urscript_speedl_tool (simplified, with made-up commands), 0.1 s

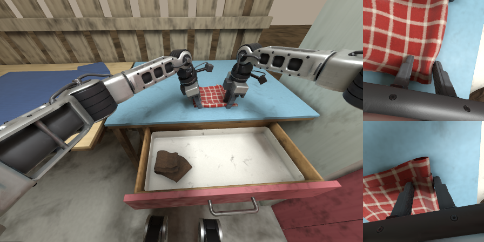R 208 348 456, -7 100 6, 3 6 -100, 35. L 81 346 453, 41 91 7, 2 6 -100, 34. Base. Head 3 46. Camera 505, 0 72 70, 100 0 0

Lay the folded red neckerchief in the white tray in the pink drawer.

right: speedl(in_tool([0.003, -0.024, -0.002, 0.00, 0.00, 0.00]), a=5)
right: rq_move(188)
left: speedl(in_tool([-0.001, -0.025, 0.006, -0.01, 0.01, -0.03]), a=5)
left: rq_move(191)
set_base([0.000, 0.000, 0.00])
set_head([0.00, 0.00])
